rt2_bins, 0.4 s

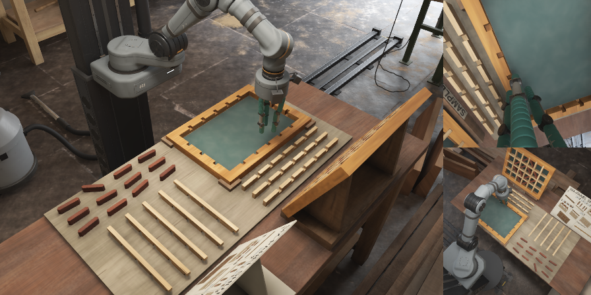R 598 136 103, 0 0 -100, -92 -38 0, 30. Base. Camera 1186 -688 963, -50 52 -69, 72 70 1

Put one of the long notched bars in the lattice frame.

0 166 107 116 128 128 74 195 128 128 128
